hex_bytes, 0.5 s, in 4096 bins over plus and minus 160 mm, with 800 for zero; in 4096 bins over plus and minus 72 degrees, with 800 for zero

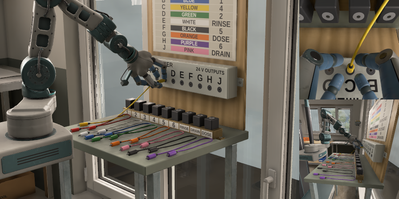R 22 366 1890, 57 64 52, -14 -54 83, 35, tips 0 -27 158, 27 0 158, 0 27 158, -27 0 158. Base. Camera 523, -1 23 97, 100 2 0

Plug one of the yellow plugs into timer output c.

800800800800800800E2E8008647F77A48007F68007AC7F5858800802800800800
